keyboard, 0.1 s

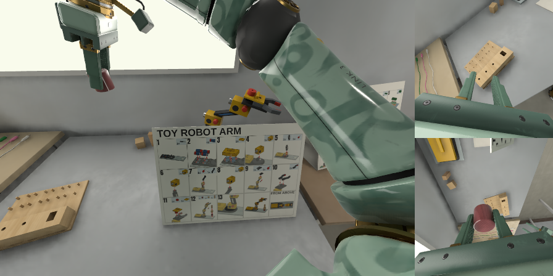R -235 107 314, -33 94 -7, 20 0 -98, 38. L -548 272 29, 7 71 70, 70 46 -54, 33. Base. Head -29 42. Camera 487, 0 67 74, 100 0 0

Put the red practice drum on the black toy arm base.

R> d14 w8 x38
